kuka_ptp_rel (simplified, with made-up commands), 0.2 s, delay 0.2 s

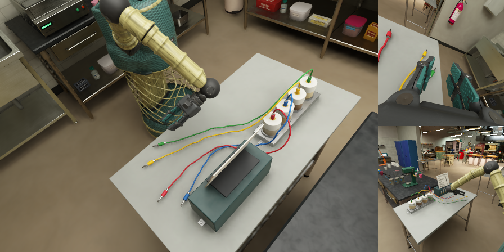R joints 146 26 -1 100 108 97 130, 613 -605 135, -53 -72 -46, -85 47 25, 39. Torso joints 479. Camera 1136 -1063 968, -41 45 -79, 85 51 -15

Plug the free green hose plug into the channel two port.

PTP_REL {A1 -1.27, A2 0.90, A3 -1.87, A4 -0.88, A5 1.54, A6 -0.80, A7 7.05}
